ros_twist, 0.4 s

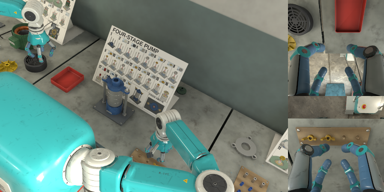R 322 -346 87, 0 1 -100, 70 72 1, 36, tips 0 -26 123, 24 0 123, 0 23 123, -23 0 123. L 355 306 199, 0 0 -100, 71 -70 1, 59, tips 0 36 123, 37 0 124, 0 -37 123, -36 0 123. Base. Camera -221 -504 1004, 61 29 -74, 55 -82 13

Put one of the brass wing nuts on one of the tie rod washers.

right_twist: {linear: {x: -0.030, y: -0.046, z: -0.048}, angular: {x: 0.00, y: 0.00, z: 0.00}}
right_gripper: {position: 0.027}
right_thumb: {thumb_x: 0.000, thumb_y: 0.011, thumb_z: -0.002}
right_index: {index_x: -0.005, index_y: 0.000, index_z: -0.002}
right_middle: {middle_x: 0.000, middle_y: -0.006, middle_z: -0.002}
right_ring: {ring_x: 0.006, ring_y: 0.000, ring_z: -0.002}
left_twist: {linear: {x: -0.001, y: 0.000, z: 0.000}, angular: {x: 0.00, y: 0.00, z: 0.00}}
left_gripper: {position: 0.059}
left_thumb: {thumb_x: 0.000, thumb_y: 0.000, thumb_z: 0.000}
left_index: {index_x: 0.000, index_y: 0.000, index_z: 0.000}
left_middle: {middle_x: 0.000, middle_y: 0.000, middle_z: 0.000}
left_ring: {ring_x: 0.000, ring_y: 0.000, ring_z: 0.000}
cmd_vel: {linear: {x: 0.000, y: 0.000}, angular: {z: 0.000}}
